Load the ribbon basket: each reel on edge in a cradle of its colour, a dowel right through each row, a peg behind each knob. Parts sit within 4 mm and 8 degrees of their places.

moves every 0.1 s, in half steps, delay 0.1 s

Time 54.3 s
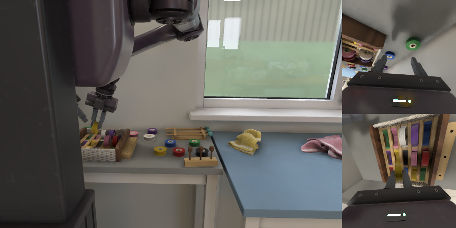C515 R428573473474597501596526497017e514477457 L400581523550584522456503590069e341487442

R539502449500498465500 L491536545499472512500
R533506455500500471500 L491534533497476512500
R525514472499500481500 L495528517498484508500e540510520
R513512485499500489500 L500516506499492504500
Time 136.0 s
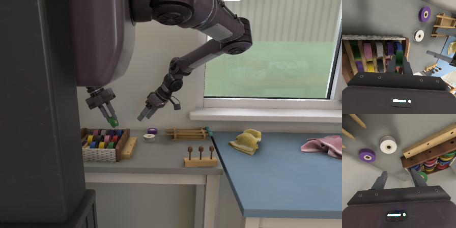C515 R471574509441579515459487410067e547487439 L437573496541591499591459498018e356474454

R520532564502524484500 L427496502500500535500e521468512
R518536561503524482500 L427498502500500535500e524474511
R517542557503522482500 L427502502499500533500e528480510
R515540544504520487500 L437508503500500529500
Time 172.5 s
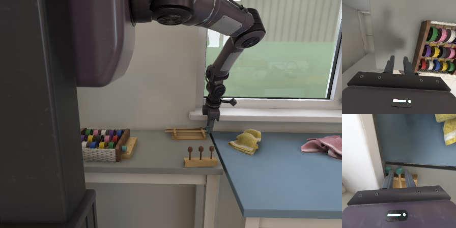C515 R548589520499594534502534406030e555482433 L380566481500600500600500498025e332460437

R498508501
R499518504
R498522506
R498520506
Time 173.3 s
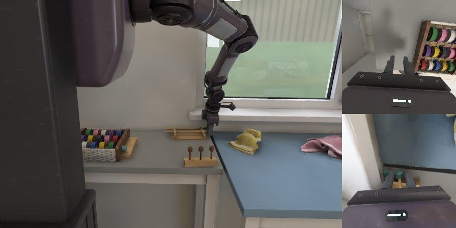C515 R548595522499594534502534406030e551486436 L380566481500600500600500498025e332460437

hold
hold
R499498498500500500470
hold
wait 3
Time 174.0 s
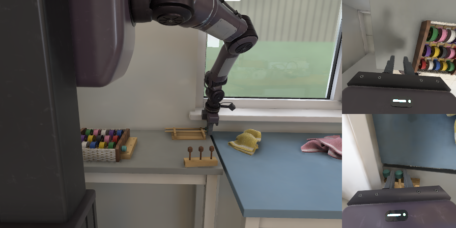C515 R548595522499594534502534406021e551486436 L380566481500600500600500498025e332460437

hold
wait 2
R498478493e504486499
R492460483e517470492
R473462455492502500500
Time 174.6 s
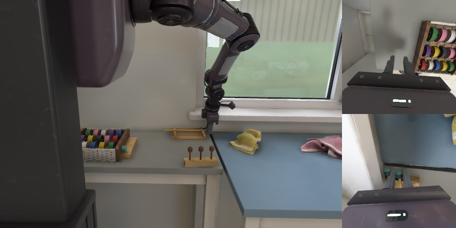C515 R548592522499594534502534406020e552484436 L380566481500600500600500498025e332460437

R452476426484502500500
R441488415482502499500
R439496414481502501500
R439500414479504500500
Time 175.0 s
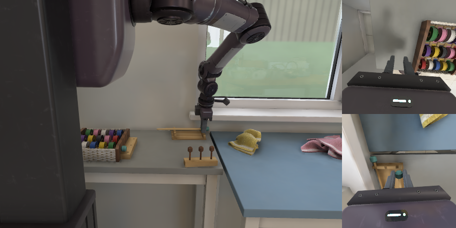C515 R537588506500597524501524403020e557479431 L380566481500600500600500498025e332460437

R436500416479504500500
R437500414479502500500
R439502414482502499500e490500512
R444510424484502500500e487502515
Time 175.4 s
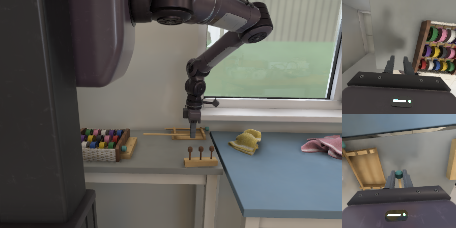C515 R523588488500600509498509400020e558478429 L380566481500600500600500498025e332460437

R453518439485502500500
R462516464
R470508488
R478504498
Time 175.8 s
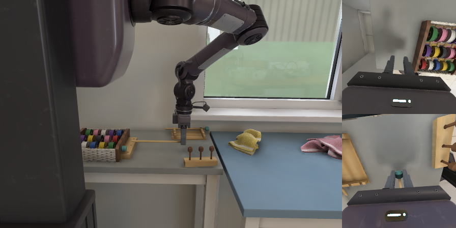C515 R513591478500600501497501400020e556480432 L380566481500600500600500498025e333460437

R486500498
R494498498
hold
hold
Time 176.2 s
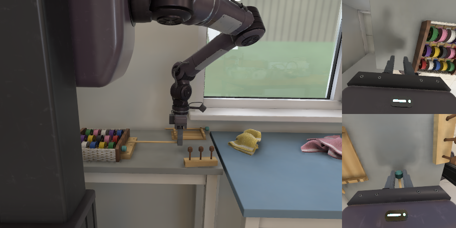C515 R511592478500600501497501400020e555480433 L380566481500600500600500498025e333460437

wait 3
R502500499
hold
R501498498
hold
hold
R494498498498500499500
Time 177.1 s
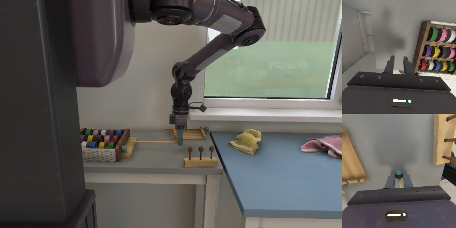C515 R511592478500600501497501400020e555480433 L380566481500600500600500498025e332460437

R488500499
R484500498
R484498498
R482498497
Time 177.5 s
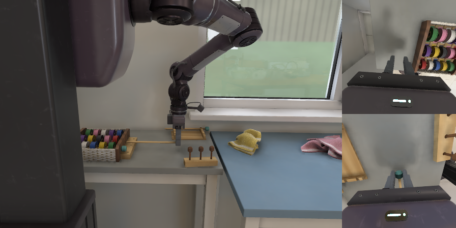C515 R509592478500600500497500400020e553481435 L380566481500600500600500498025e332460437

R480498498
R480498498
R482498499
R488498499
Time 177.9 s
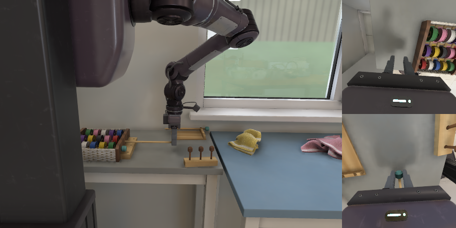C515 R504592478500600500497500400020e551482437 L380566481500600500600500498025e332460437

hold
hold
hold
R482500497
R463500498
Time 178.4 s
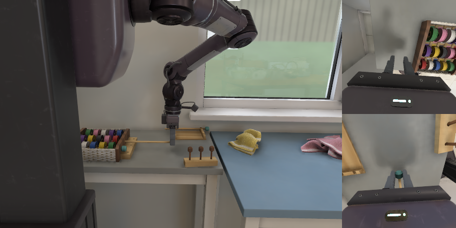C515 R503592478500600500497500400020e551482437 L380566481500600500600500498025e332460437

R446498499
R432498500e455504535
R423498499
R421498501
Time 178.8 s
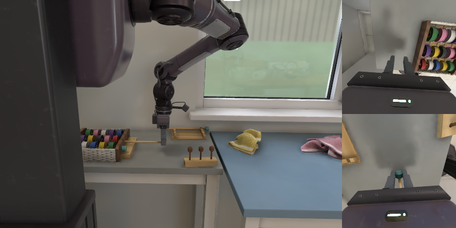C515 R492592478500600500497500400020e544483443 L380566481500600500600500498025e333460437

R424498497
R428498497
R436500499
R444498499
